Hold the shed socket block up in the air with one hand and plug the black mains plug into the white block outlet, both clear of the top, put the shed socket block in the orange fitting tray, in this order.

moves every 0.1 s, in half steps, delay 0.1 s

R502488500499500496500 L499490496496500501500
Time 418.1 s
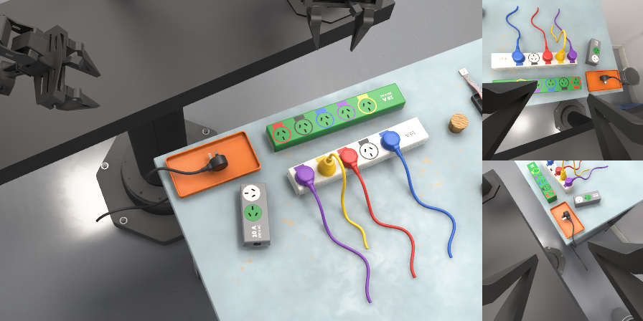C566 R436759396557582503505500400066 L548767428492584447401485492066

L495492487
L490498472496500499500
L476510448495500497500
L458522421495502495500
L445532399495502495500
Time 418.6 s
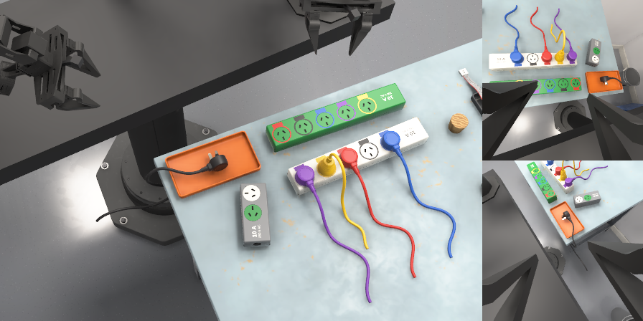C566 R436759396557582503505500400066 L547769425492585447401486491066

L438538387496504493500
L437540381496502493500
L433542382496502493500
L431542382494502493500
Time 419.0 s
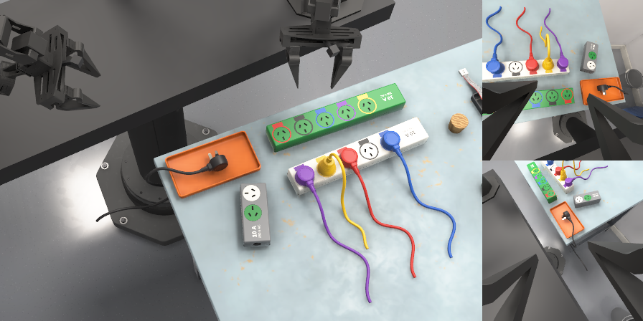C566 R436759396557582503506500400066 L538777409495585448401489492066

L432540384494504493500
L432540384496504493500
L432540384496504493500
L432542384496502493500
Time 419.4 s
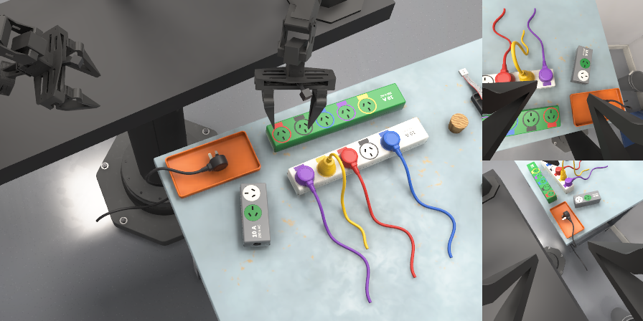C566 R436759396557582503505500400066 L527786392498586448401493492066

L432542384498502492500
L434544387500502492500
L440546394503502493500
L453550414507502496500
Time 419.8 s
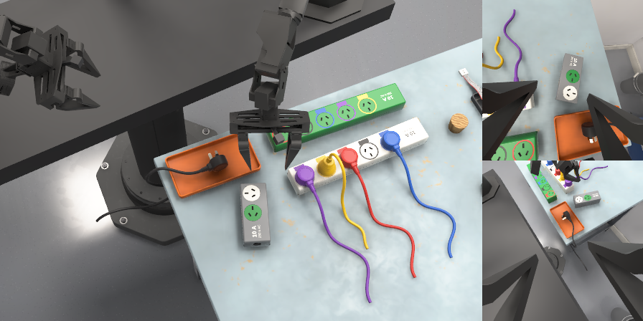C566 R436759396557582503506500400066 L517795374502586449400498493066

L468552439514500499500
L484544463517500502500
L493530479515500503500
L501512485
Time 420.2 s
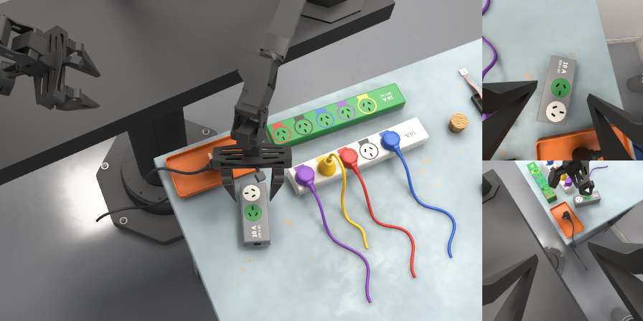C566 R436759396557582503506500400066 L511807363503590457400501494066

L504498489502498502500
L502488489498498502500
hold
hold
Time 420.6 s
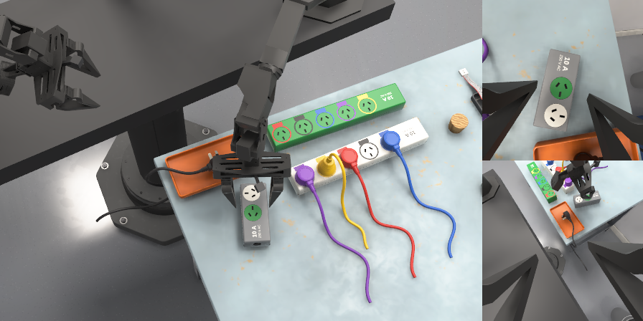C566 R436759396557582503505500400066 L511811363503593462400501494066

L502486489500498502500
L503496487507498505500
L506508482516496507500
L510520481523494511500
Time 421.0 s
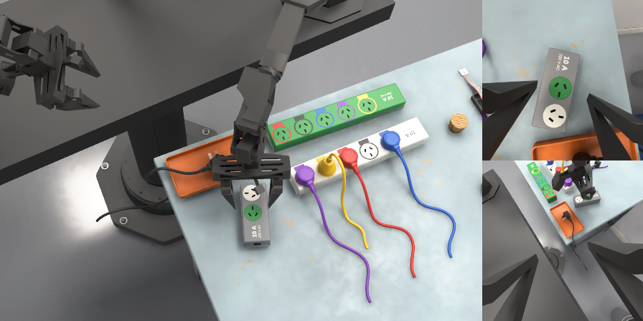C566 R436759396557582503505500400066 L511812362502594465400500493066

L512526481527492510500
L511528485525494511500
L508522488520496508500
L502512491513498505500
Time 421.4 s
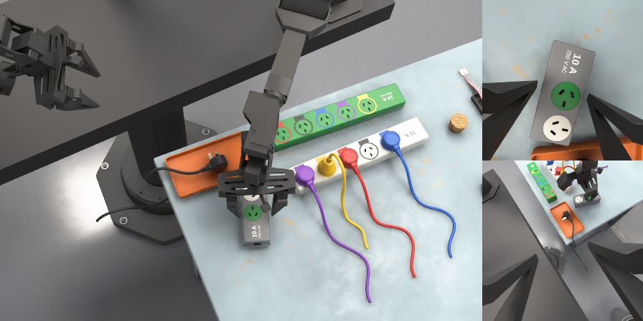C566 R436759396557582503506500400066 L513819361498598481401496489066

hold
L498490492
hold
L498482492
